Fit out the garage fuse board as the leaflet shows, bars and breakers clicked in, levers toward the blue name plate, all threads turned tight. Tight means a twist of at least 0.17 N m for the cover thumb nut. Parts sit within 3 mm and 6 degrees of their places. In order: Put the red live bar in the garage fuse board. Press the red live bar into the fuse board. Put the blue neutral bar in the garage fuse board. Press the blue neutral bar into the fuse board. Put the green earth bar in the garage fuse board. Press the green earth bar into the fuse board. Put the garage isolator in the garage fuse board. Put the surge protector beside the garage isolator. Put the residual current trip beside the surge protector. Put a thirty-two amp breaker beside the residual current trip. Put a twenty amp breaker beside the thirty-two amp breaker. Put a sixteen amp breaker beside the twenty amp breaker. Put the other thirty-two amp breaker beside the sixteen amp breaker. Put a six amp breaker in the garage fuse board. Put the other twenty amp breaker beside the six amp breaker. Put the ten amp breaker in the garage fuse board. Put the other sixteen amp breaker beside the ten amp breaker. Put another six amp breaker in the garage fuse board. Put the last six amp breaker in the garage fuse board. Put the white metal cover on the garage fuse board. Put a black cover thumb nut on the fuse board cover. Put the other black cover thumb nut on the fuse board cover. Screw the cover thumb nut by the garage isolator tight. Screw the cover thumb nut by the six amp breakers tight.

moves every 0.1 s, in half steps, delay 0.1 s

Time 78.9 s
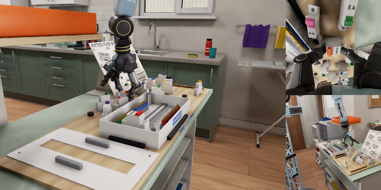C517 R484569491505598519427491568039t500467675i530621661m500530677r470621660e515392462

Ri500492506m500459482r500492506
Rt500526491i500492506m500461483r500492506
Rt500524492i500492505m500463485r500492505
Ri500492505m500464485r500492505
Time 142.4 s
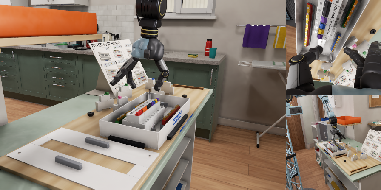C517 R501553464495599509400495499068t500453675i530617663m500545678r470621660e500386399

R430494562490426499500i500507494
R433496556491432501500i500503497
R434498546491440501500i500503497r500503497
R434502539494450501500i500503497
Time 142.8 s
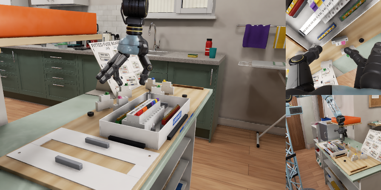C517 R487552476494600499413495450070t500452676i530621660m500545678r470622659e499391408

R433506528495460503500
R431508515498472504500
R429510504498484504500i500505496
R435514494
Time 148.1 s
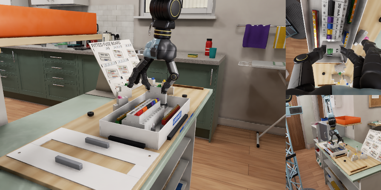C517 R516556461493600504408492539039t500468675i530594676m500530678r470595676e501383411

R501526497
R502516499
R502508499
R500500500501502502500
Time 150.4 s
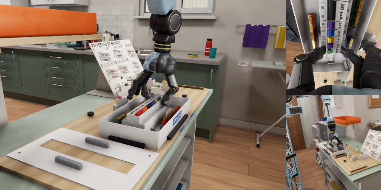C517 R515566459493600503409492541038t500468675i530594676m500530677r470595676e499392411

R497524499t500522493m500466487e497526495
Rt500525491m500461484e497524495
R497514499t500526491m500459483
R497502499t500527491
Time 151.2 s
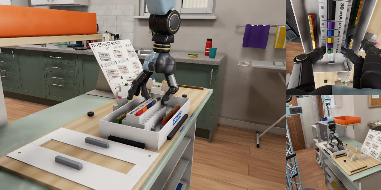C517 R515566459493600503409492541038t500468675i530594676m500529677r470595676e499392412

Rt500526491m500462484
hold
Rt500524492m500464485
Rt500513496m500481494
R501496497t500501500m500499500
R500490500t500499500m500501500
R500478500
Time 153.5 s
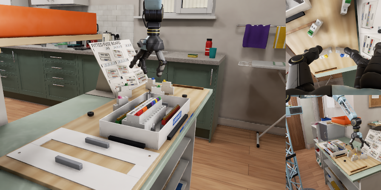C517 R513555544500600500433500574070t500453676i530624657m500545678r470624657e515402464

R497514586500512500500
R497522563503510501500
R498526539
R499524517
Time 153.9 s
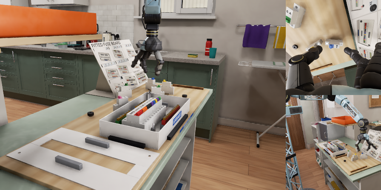C517 R512559558500600500438501578070t500453676i530624657m500545678r470624657e520413471

R500516504
R499508498
hold
hold
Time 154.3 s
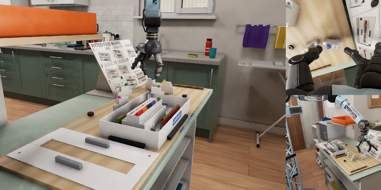C517 R512561558500600500438500578070t500453676i530624657m500545678r470624657e520415472

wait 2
R502510499t500504500m500497500
R502520499t500507500m500493500
R505534497500502500500t500510500m500490500
R503538498t500511500m500489500
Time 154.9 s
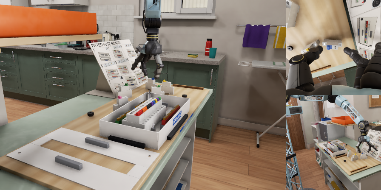C517 R513564558500600500438499578061t500457676i530624657m500541678r470624657e521418472

R505534497m500493500
R502520499500500500500t500508499i500498502m500489498r500498502
Rt500501500i500501500m500499500r500501500
Rt500499500
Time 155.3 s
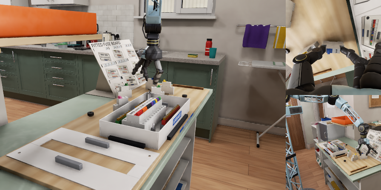C517 R513570558500600500439500579042t500466676i530624658m500531677r470624658e521422473

Rt500511498i500498502m500484496r500499501
Rt500522493i500495505m500467488r500494505
Rt500530489i500492507m500457480r500491507
Rt500527490i500491507m500460482r500492507
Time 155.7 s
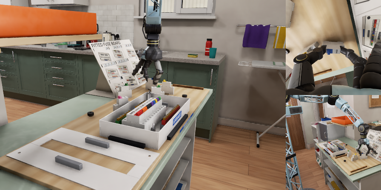C517 R513570558500600500439500579039t500467675i530621661m500529677r470621661e521422473

Rt500526491i500492506m500462484r500492506
Rt500524492i500492506m500464485r500492506
Rt500523492i500492505m500465486r500492505
R499494498t500522493m500466487r500493505
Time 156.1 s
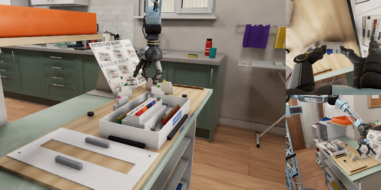C517 R513570558500600500438500579038t500468675i530611668m500529677r470611668e521422473

R499482498i500497502m500467487r500494504
R501458497i500495503e492458495
R502432492r500501499e486436490
R502414477500496500500t500521493i500498501r500501499e479414478
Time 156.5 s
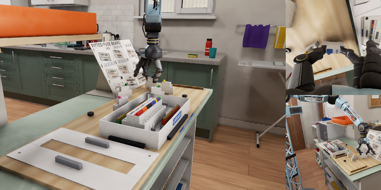C517 R513565557500600500438499579038t500468675i530604673m500529677r470604673e520415471

R501410457499492498500i500499500m500468488r500500499e475408464
R503422430499490498500i500499500r500497501
R503444404499486498500i500497501r500495502
R505470384499484498500i500496502r500494503
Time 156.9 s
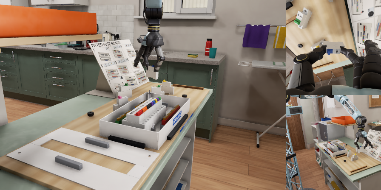C517 R514548547499600501434499575038t500468675i530601674m500529677r470603673e515396462

R504490375499482498500i500496502r500493503
R504500370497482499500e480448442
R506502369497480499500i500497501e486448447
R506502369499480498500e489450448
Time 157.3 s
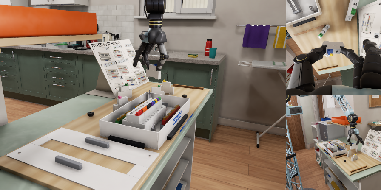C517 R515546523499600501425499567038t500468675i530597675m500529677r470596676e511384450

R506504369499480498500e490456450
R504504370499482498500e492460453
R504504370499482498500
R505504372499482498500
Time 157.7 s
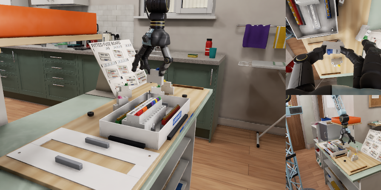C517 R516547497499600501417499556038t500468675i530595676m500529677r470595676e509374440

R507506371497482499500
R508516384497482499500
R505532402499486498500
R503544430499490498500
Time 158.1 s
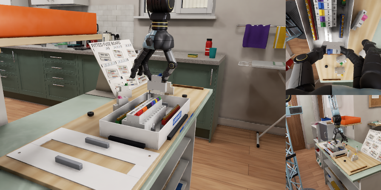C517 R517549473499600501411499545038t500468675i530595676m500529677r470595676e507372431

R503552456499494498500
R503546482
R501534494
R498516501
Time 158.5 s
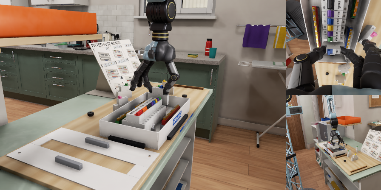C517 R517559465501600500409500542038t500468675i530595676m500529677r470595676e503381427

R500506500
R500500500
hold
hold
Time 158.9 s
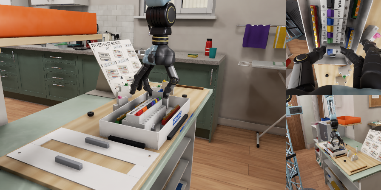C517 R517560465500600500409500542038t500468675i530595676m500529677r470595676e503382427

hold
hold
hold
R504506488501500506500
R504512481503498512500
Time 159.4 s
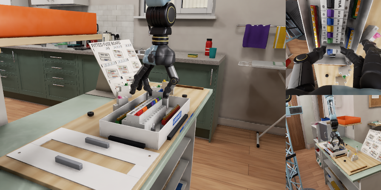C517 R517561464499600500409499542038t500468675i530595676m500529677r470595676e503383426

R506518480504498514500
R506516491505500511500
R503518498
R500516500
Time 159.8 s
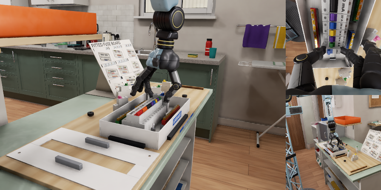C517 R518564462492600503409491541038t500468675i530595676m500529677r470595676e500390416

R494510501
R492506503500500496500
R494504501496500490500
R492504503494500487500
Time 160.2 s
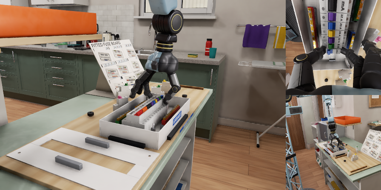C517 R517566462495600502409494542038t500468675i530595676m500529677r470595676e500390420

R493508504
R497516502
R499522498
R499526498t500522493i500499500m500467487
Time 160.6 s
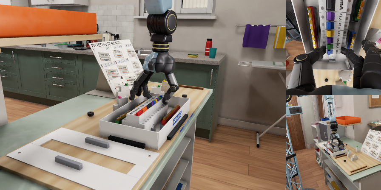C517 R517567463498600501409498542038t500468675i530595676m500530677r470595676e502388426

R497526499t500523493m500464486
R497524499t500524492m500462484
R499514498t500526491m500460483
R500504500t500527491m500459482
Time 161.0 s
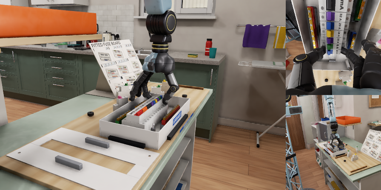C517 R517567463499600500409499542038t500468674i530594676m500529677r470595676e502388428

R500496500t500528490m500458481
R500492500
R500490500
Rt500528491m500459482
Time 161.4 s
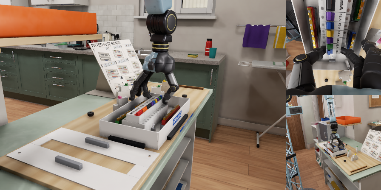C517 R517566463498600500409498542038t500468675i530594676m500529677r470595676e502388427

hold
Rt500527491m500460483
Rt500525491m500462483
R500496500t500513496m500480493
Rt500500499m500499500
R500492500t500499500m500501500
R500480500
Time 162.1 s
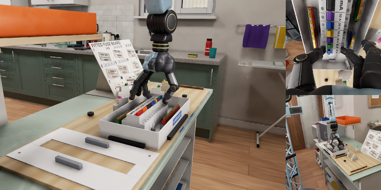C517 R517566463498600500409498542042t500466675i530594676m500531678r470595676e502387427

R499462498500502500500t500501500
R496442500500508500500t500500499i500502499m500501500r500502499
R491438501502520499500t500496500i500506498m500505500r500505498e524428523
R482448504503534501500t500491500i500515492m500509500r500517491e526434531
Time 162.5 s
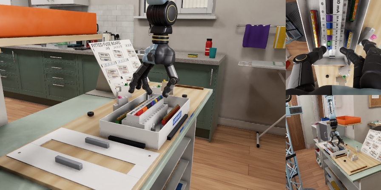C517 R515556463498600501412498547044t500465675i530597675m500532678r470597675e505376429

R473468505503548501500t500488501i500517490m500511500r500520488e526452542
R463486509504562502500t500490501i500516490m500510500r500518488e525472555
R457500510505572504500i500513491r500513490
R454506510506578506500i500511492r500508493
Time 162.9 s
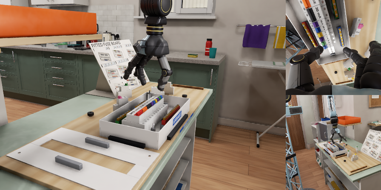C517 R509552464498600505438495578067t500454676i530616664m500544678r470619662e510369437

R451504509505582508500i500508494r500505496
R450504507505582508500
R450504510505582508500
R450506510504582510500i500501499
